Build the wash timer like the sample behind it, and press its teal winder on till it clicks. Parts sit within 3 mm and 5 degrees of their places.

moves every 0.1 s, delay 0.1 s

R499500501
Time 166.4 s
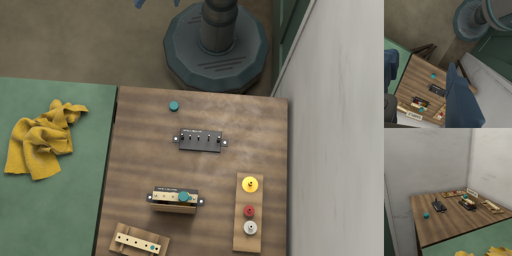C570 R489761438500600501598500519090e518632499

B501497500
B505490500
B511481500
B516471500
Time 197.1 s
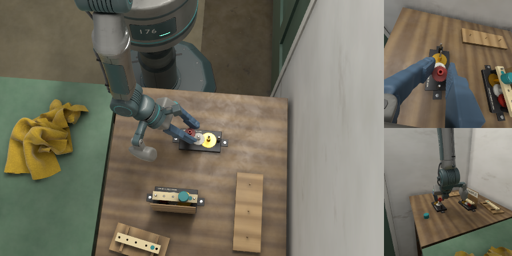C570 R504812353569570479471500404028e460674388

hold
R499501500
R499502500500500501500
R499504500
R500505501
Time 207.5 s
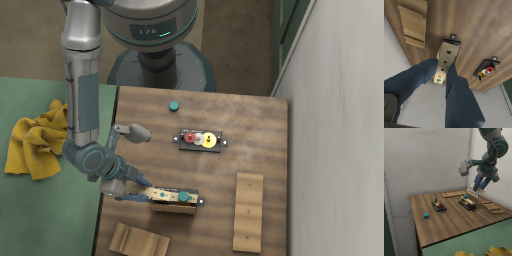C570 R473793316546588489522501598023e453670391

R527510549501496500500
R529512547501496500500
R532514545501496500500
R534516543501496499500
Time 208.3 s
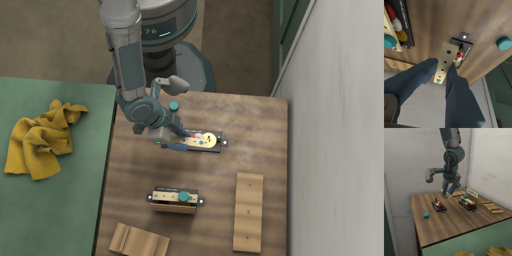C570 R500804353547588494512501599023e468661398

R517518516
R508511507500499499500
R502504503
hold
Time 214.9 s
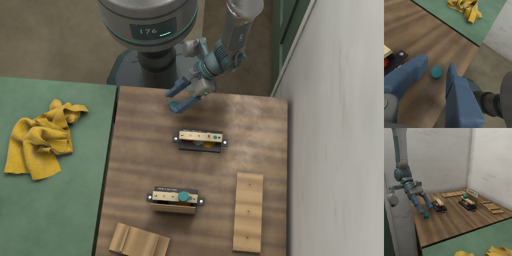C570 R483819389431568477468500595044e525680408

R497515497
R499510498
R500505499
hold
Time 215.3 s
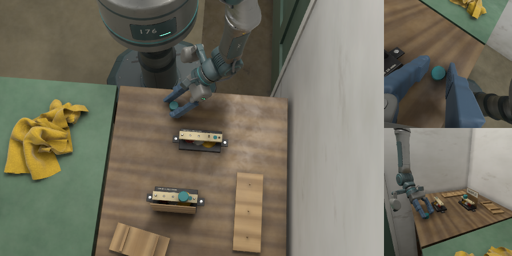C570 R482825388430568477468500595040e526686404

R499501500
R499501500500500500477
hold
R499500501
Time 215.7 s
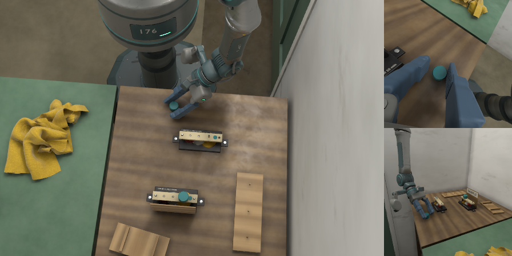C570 R482825387430568477468500595038e526687404

hold
hold
hold
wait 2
R501492499
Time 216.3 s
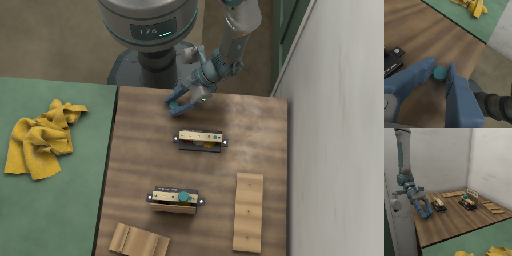C570 R482825387430568477468500595028e526687404

R504483495500498500500
R512476486500494500500
R520472477499491500500
R526471471499488500500
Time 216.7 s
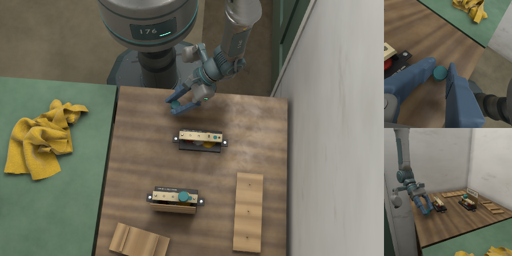C570 R484819385432568474464499593028e524681407

R528472468500487500500
R530474466500486500500
R531477465499486500500
R531484465499485500500
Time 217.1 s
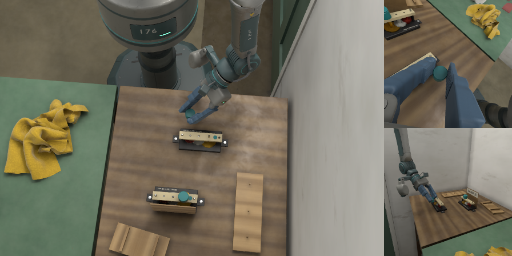C570 R497808371437569463448499586028e522671412

R530492467499486500500
R521505476499490500500
R511514488500494500500
R504512496
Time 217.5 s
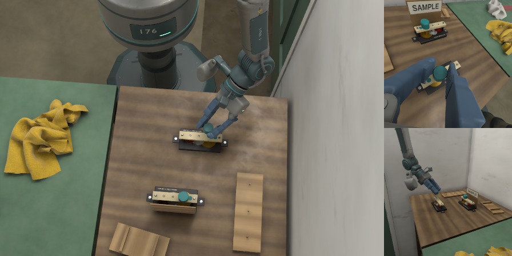C570 R509805357445568451433499574028e523672412

hold
hold
R498500501
hold
hold
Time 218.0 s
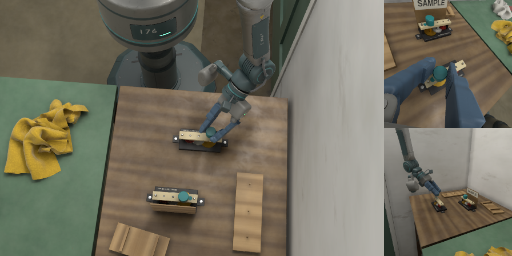C570 R510807357446568451432499573028e524673412

hold
R498500501
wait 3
R498501500
R497502499
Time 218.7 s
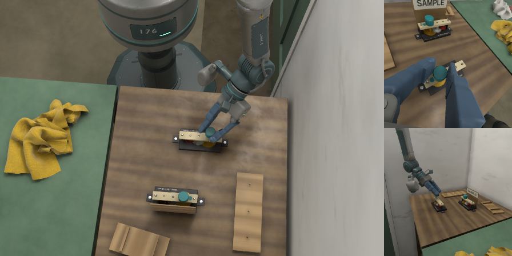C570 R510807357446568451432499573028e524673412

R497504499
R498505500
R499506500
R499506501
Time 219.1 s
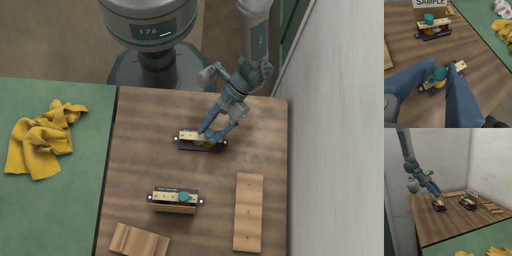C570 R509809356446568451432499573028e524674411

R498506501
R499506501
R499506500
R499505501
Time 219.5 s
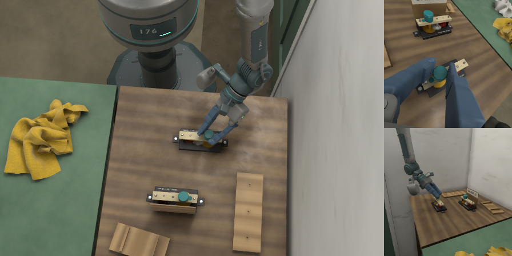C570 R509812356446568451432499573028e525677409

R499505501
R499504501
hold
hold
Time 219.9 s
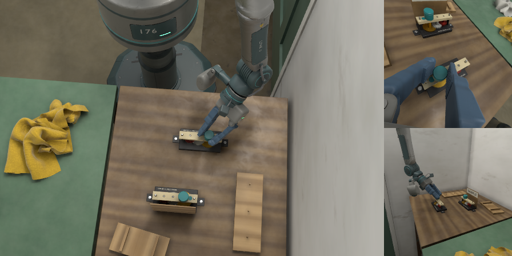C570 R509813356446568450432499573028e525678409

R499504501
R499506501
R499508501
R499509501
R499510501
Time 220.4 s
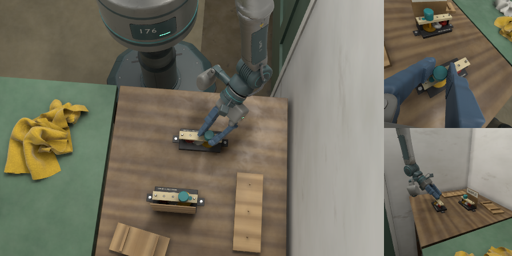C570 R509813356446568450432500573028e525678409

hold
hold
R498512501
R498514501
hold
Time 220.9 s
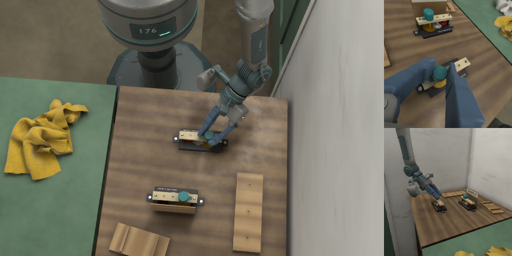C570 R509813356446568449432501573028e526679409

R499512501
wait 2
R499506501
R499501501
R499499501
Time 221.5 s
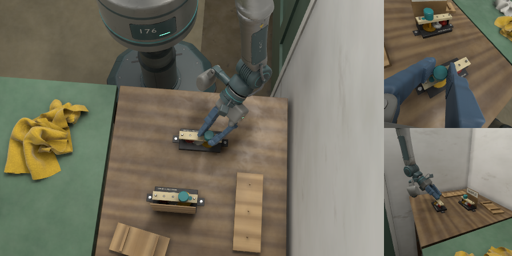C570 R509814356446567449432501573027e526679409

hold
hold
R499500501500500500500
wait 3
R499500501500500500512
hold
hold
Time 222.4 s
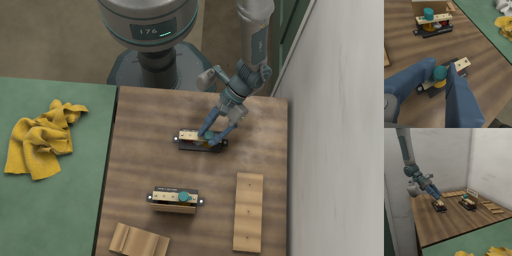C570 R509814356446567449432501573027e526679409

hold
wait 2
R499500501
R498498502501500500500
R498495502
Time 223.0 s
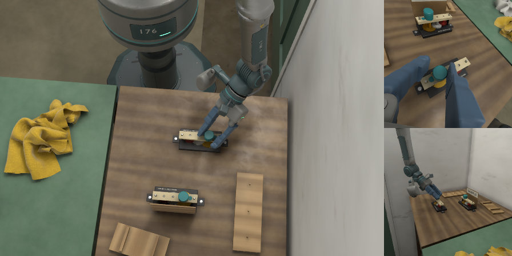C570 R509814356446567449432500573040e526679409

R498488501
R500480503500500500505
R505470508
R510464513500500500507
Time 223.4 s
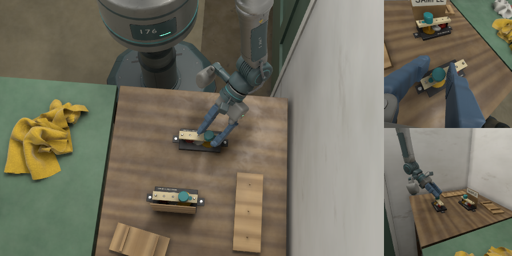C570 R509809357446568450432500573041e524674411

R514463516
R515469517
R513479516
R509488512
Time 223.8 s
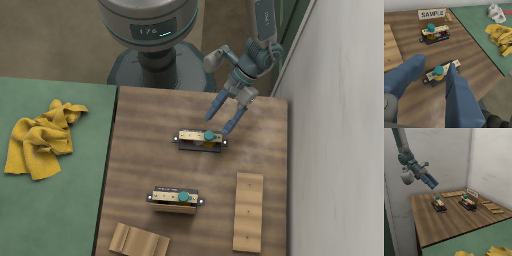C570 R515793364446568450432500573048e522661423

hold
hold
hold
hold
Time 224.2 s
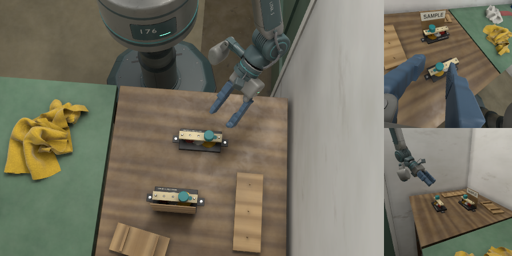C570 R517791366446568450432500573048e523661424

hold
hold
hold
hold
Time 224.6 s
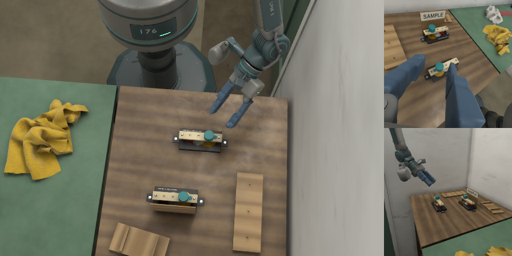C570 R517791366446568450432500573048e523661424

hold
hold
hold
hold
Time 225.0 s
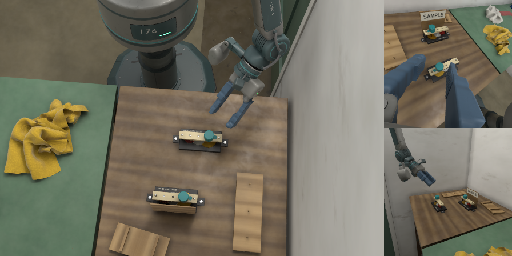C570 R517791366446568450432500573048e523661424

done
